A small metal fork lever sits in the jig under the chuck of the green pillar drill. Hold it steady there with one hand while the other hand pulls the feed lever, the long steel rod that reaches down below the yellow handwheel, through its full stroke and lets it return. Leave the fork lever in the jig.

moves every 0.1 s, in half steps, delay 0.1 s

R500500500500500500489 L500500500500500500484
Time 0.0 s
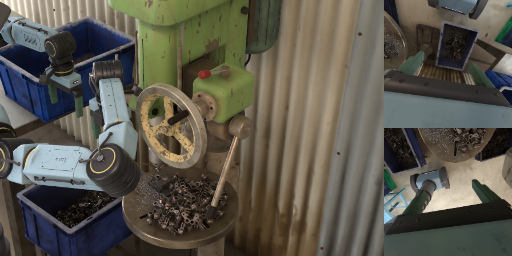C534 R450750597500600500575500434110e460716527 L406764666499600500425500566110e348718710

R500498490502502498500 L502502498498498500500
R500496474506506496484 L508506496494494500478
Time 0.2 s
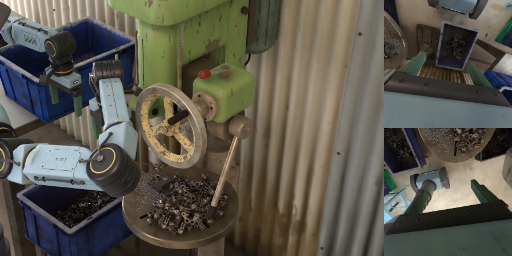C534 R450750597500600500575500434105e460716527 L406764666499600500425500566101e348718710

R502494468508508496500 L510508496492492500500
R504496472508508498500 L508508496494494500500
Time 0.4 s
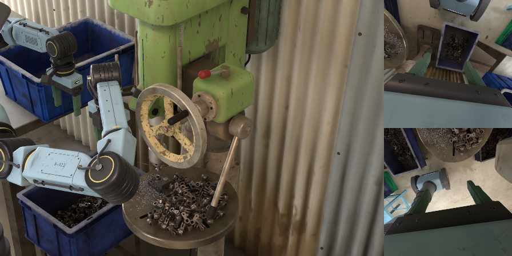C534 R450749594501600503574501432089e459719524 L407765666499600497423501564079e348719710

R504496476506508496500 L508506498494494498500
R504498476504508496500 L508506498494494498500
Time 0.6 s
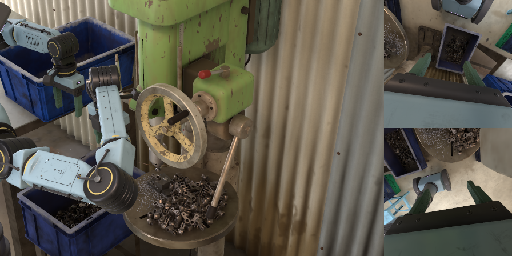C534 R450749591502600506572502430089e458724521 L408766665499600495422503562079e348720710

R504498476506506496500 L508506498494494500500
R504498478506506496500 L508506496494494500500
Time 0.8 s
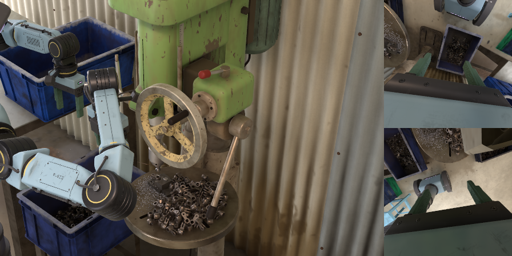C534 R451749588504600508570502428089e458727519 L409767665500600492420505560079e348721711

R504496478506506498500 L508506496494494500500
R502496478506506498500e490526484 L506506498494494500500e498504500
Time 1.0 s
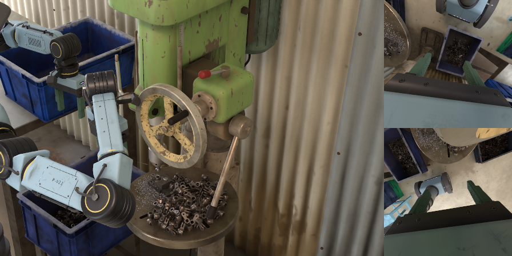C534 R451748586506599510568503427089e457732518 L410767665500599490419506558079e348722711

R504498476506508496489e482520478 L508506496494494500485e498500500
R510502468506510494500e470520464 L512508496492492498500e500514502
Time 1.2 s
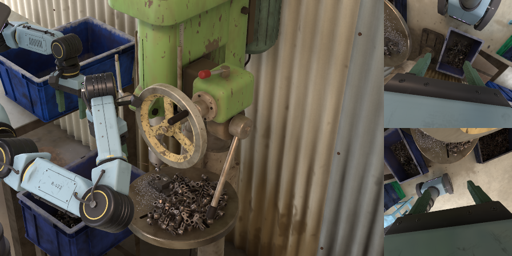C534 R451748584507599512567505426088e456735516 L411768665501599487417508556076e348723711

R516502460510512490500e460524456 L516512494490490498500
R520500458510514488500e456526452 L516514494488488500500
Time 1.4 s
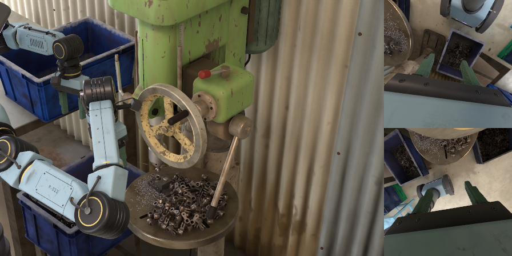C534 R452748581510598515564505423078e454737513 L412769664502599484416510553064e349724711

R518500462510514490500e460530462 L516512492488488500500
R516502466510512492500e460530466 L516512494488488498500
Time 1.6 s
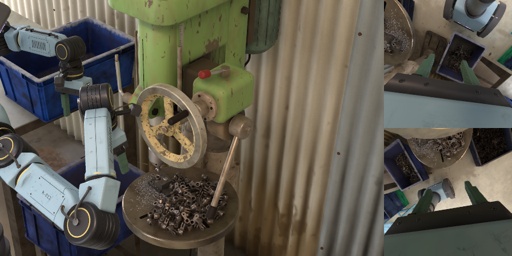C534 R455748576515597518560506420078e449740508 L414771663502598480413512548064e349726711

R518504464510512490489e454528466 L518514494486486498484
R540516452516518482500e418534448 L530522488476478498500
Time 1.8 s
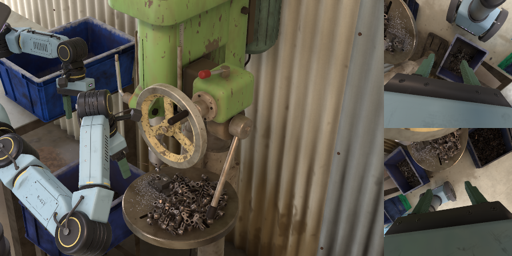C534 R457749572519596521556507418078e444743504 L416772663504597475411515543063e349728711

R566528440522524474478e380542434 L546534482466468498477
R584540442522524470500e380546448 L554538482462464498500
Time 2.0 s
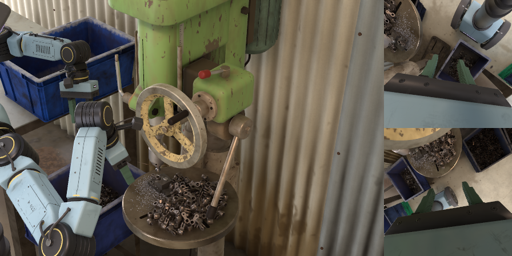C534 R462751567528592526550509414060e436747499 L420775661508594466407520532041e349731712

R592548458518520466500e406550472 L556538482462462496500
R598556476516514464500e432552490 L556538484462462496500
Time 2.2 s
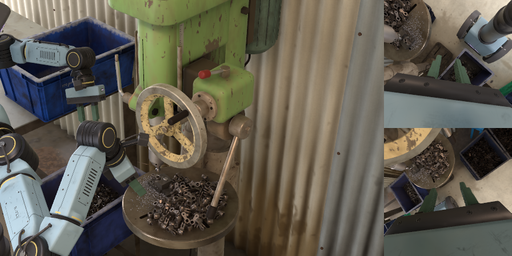C534 R469754562537588530545511411056e423752493 L424778659512589457405523520032e350738712

R598560488514510464500e450550498 L556538484462462496500
R598562498510504464500e468544504 L558536484462462496500
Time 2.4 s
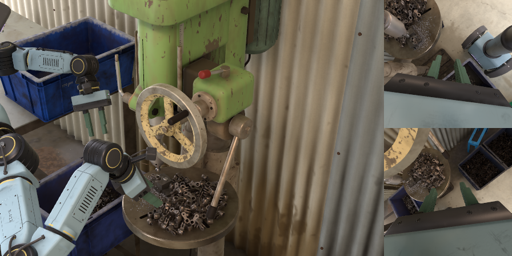C534 R482762559553578533541511409056e415757491 L432783657523580445403526498032e350745711

R596562508508498464500 L558536484462462498500
R592558514508492462500e486516502 L556536486462462498500
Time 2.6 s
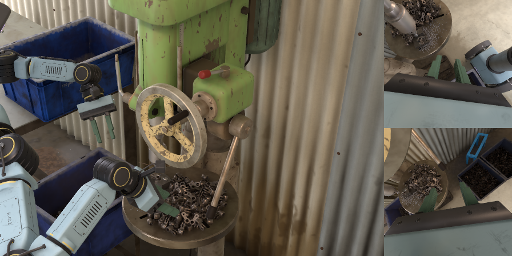C534 R493769559563569536542509409056e411762491 L439787656532571438405525480032e350752710

R584556516506486462500e494486494 L556536486462462496500
R572548518506478464500e506470492 L556534488462462496500
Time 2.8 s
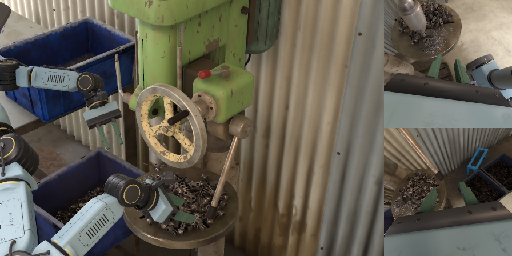C534 R503775561571558540546505411056e410764492 L445791654542562433410521463032e350758708

R560540518506474464500e516460492 L556534490464464496500
R540528510504476470500e520448492 L546528492472472496500
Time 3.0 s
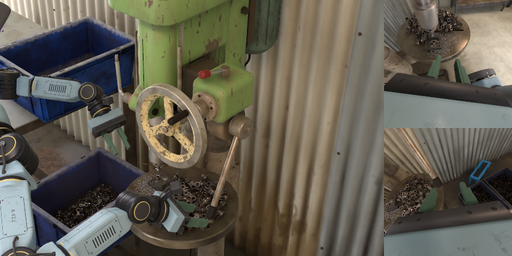C534 R511780562574548547554501416056e411760491 L451795653552551432416516448032e350765706

R520514506502478480500e520440492 L532520494480480498500
R512506502502482484500e528422496 L526514496482482498500
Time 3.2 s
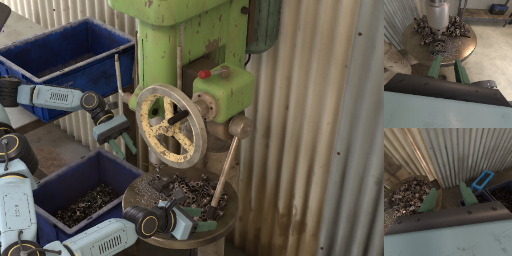C534 R514782563574540554561496421056e413755490 L456798652559544433422511439032e350771702

R512504500502484484500 L524516496484484498500
R506502500502482486500 L522514496486486498500
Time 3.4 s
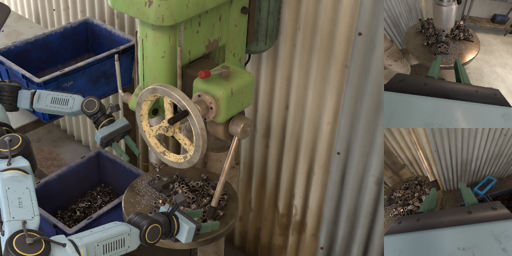C534 R515783563573535559565492425056e416746489 L459800652564539434426507433032e350774700

R502498498504482488500 L520514496486486498500
R498500498504484490500 L518512498488488498500
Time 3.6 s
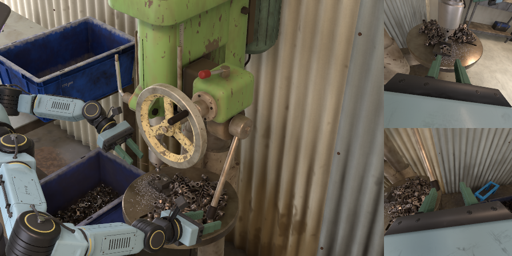C534 R516783563570531564570489429056e421734491 L461801651567536435430504429032e351777698

R498498496502486492500 L514508498492490500500
R498498496500490496500 L510504498494494500500
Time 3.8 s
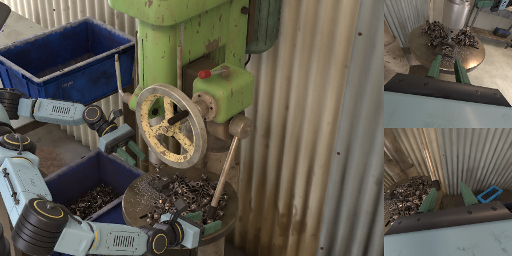C534 R516783563568528568572488432056e425727493 L463803651570533436432502427032e351779696

L504502500
hold
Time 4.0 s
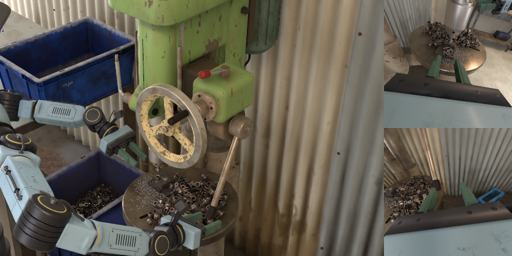C534 R516782562566527571575487435056e426725494 L464803651571531437434500425032e351780695

hold
R500500510502498500500 L504504496
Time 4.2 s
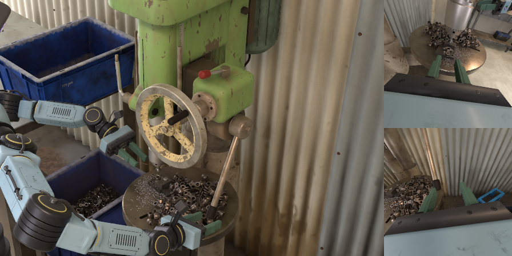C534 R516782562566527571575487435056e426725494 L464803651571531437434500425032e351780695

R502498522504496502500 L510506492
R506498534506492502500 L518510484500498500500
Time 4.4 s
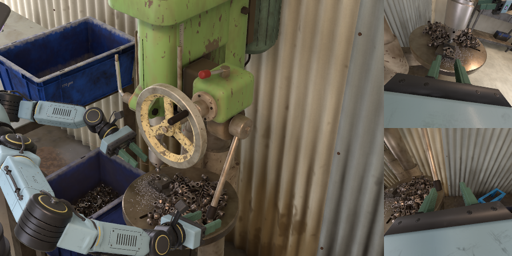C534 R516782564565526572576488436056e427725494 L464804650572531437434500425032e351780694

R508498544508488502500 L522512480
R508498552510486504500 L524512478
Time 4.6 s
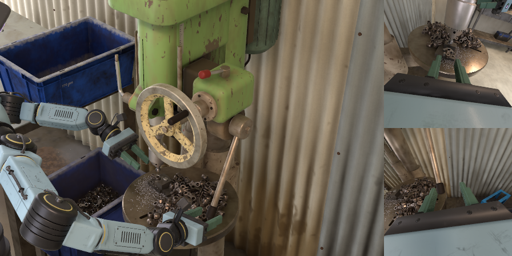C534 R516782568562524575578490438056e429725495 L467805648572531438435500424032e353781692

R510498556510486506500 L526512478
R512498554510486506500 L522510480
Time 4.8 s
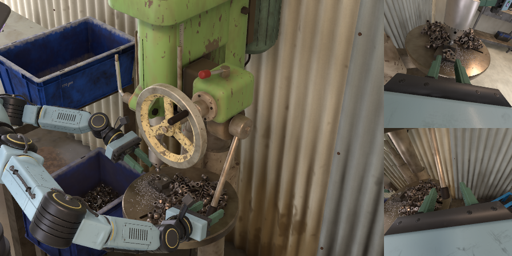C534 R517782574557523579582493443056e433726497 L469806646572531438435500424032e356781689

R516498550510486504500 L518508484500498500496
R516500544506492502500 L514508488
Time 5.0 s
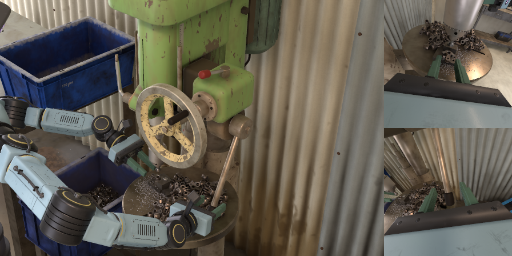C534 R519781580552521583585497447056e438727500 L472807644572531438435500424030e358781686

R516502536502498500492 L512506492500500500496
R514500526 L508502492
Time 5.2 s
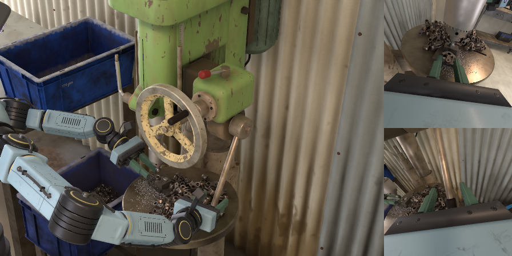C534 R521781584550520584586499449054e442728503 L473808643572531438435500424024e360781683

R510500516500500500482 L506502496500500500493
R504500508
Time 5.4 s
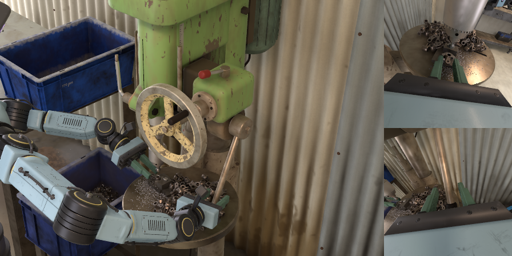C534 R522781587550519584586499449041e444730504 L474808642572531438435500424018e361781682

R502500504
L500500498
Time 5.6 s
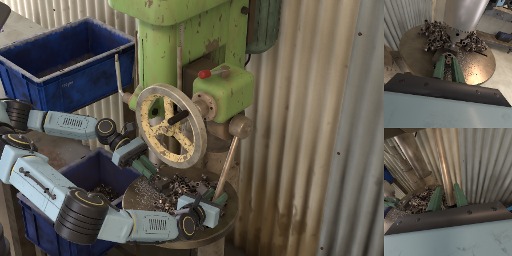C534 R522782587550520584586499449030e444730504 L474808642572531438435500424017e361781681

hold
hold
R500500500500500500482 L500500500500500500495
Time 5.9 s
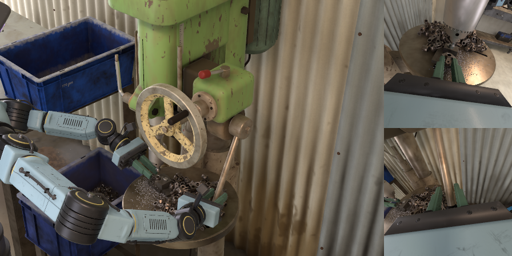C534 R523781588550520584586499449030e444730504 L474808642572531438435500424017e361781681

hold
hold
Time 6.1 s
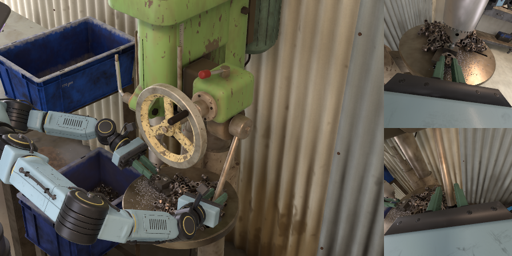C534 R523781588550519584586499449026e444730504 L474808642572531438435500424017e361781681

hold
hold
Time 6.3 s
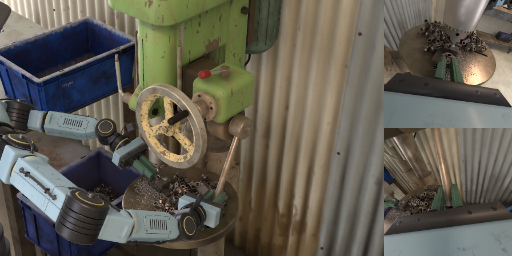C534 R523781587551520584586499449017e444730504 L475808642572531438435500424013e361781681

hold
hold
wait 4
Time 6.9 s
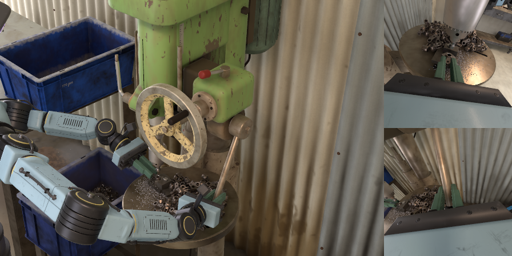C534 R523781587551520584586499448017e444730504 L475808642572531438435500424013e361781681

hold
hold
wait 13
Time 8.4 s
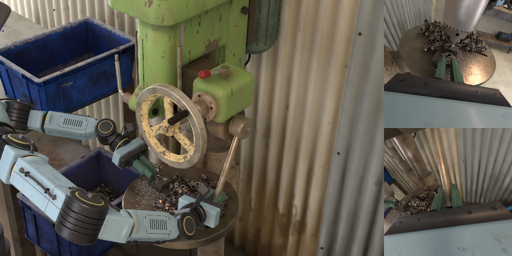C534 R523781587551520584586499448017e444730504 L474808642572531438435500424013e361781681

hold
hold
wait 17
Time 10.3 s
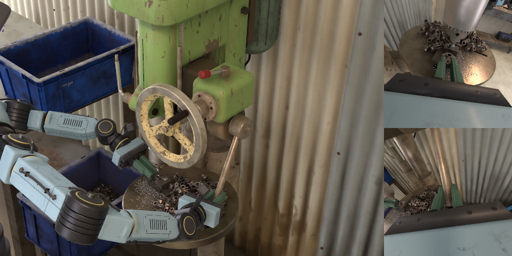C534 R523781587551520584586499448017e444730504 L474808642572531438435500424013e361781681

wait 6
R496500502500498498492 L498500500500500500497
L498500500500500500497
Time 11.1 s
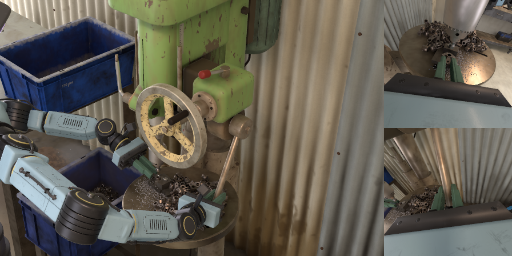C534 R523781587551520584586499448017e444730504 L474808642572531438435500424013e361781681

L500500500500500500497
hold
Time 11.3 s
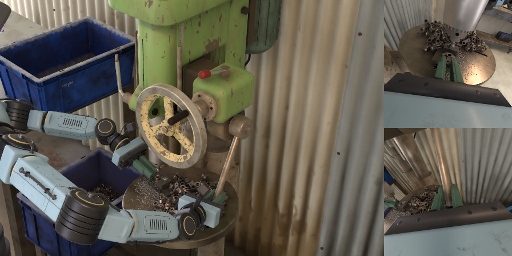C534 R523781587551519584586500448017e444730504 L474808642572531438435500424012e361781682

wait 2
R500506508498498498500
R508514516
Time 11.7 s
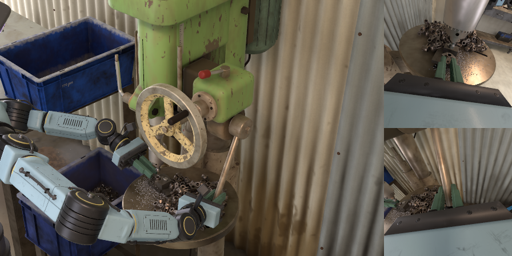C534 R523781587551519584586500448017e444730504 L474808642572531438435500424012e361781681

R522526532496498496500 L502500502
R534534546494498496500
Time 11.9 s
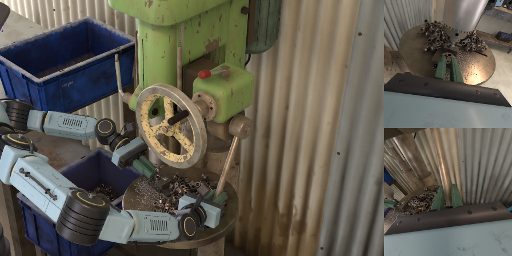C534 R524782588551518584586499448017e446731505 L474808642572531438435500424012e361781681

R544536558494496494500
R550534566494496494500
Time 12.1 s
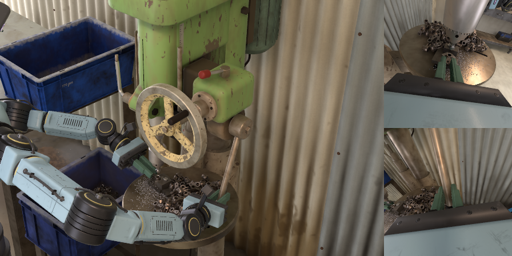C534 R527785592551518584586497449016e450735509 L475808642572531438435500424012e361781681

R556526574492498492500
R560518578492498492500
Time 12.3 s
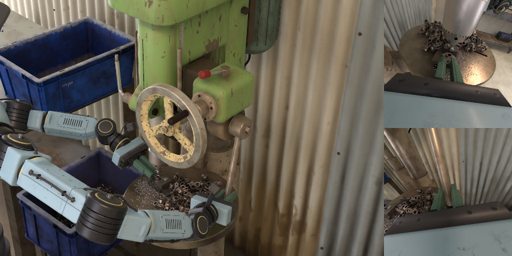C534 R533789598550518584586495450016e455739514 L475808642572531438435500424012e361781681

R558508578492498492500
R554500572492496492500
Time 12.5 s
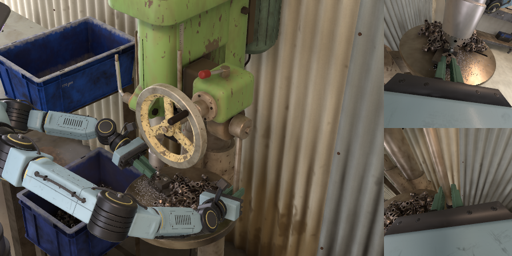C534 R539791606551519584586492450016e460743521 L475808642572531438435500424012e361781681

R546494564494498492500
R536490554494498492500
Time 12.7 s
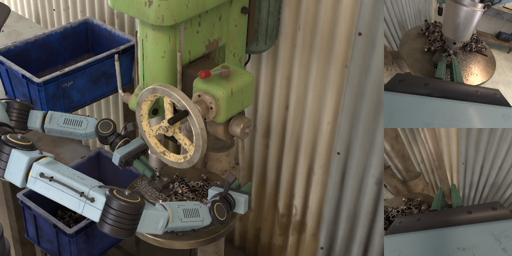C534 R545791613550519584586488451016e463747528 L475808642572531438435500424012e361781681

R526490544494498494500
R520490538496498494500
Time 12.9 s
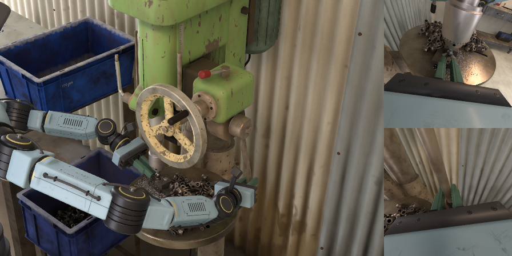C534 R549790617551519584586485451017e466748533 L475808642572531438435500424012e361781681

R516490532496498494500
R512490528
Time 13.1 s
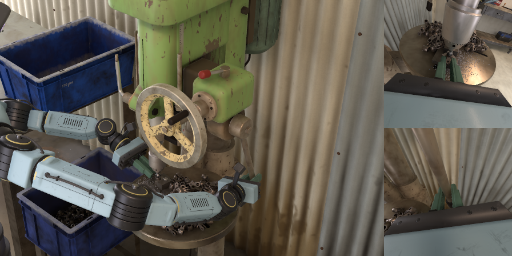C534 R552789620551519584586484451017e467749536 L475808642572531438435500424012e361781681

R508492524496496496500
R504494520
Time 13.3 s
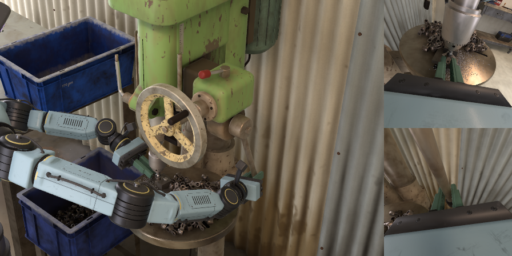C534 R553789622551519584586483451017e468749538 L475808642572531438435500424012e361781681

R504492520
R506492522
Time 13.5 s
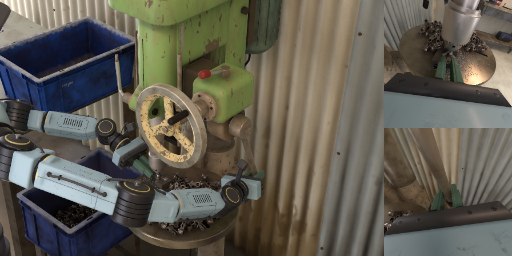C534 R554789622551519584586482452017e468749539 L475808642572531438435500424012e361781681

hold
R506492520498498496500
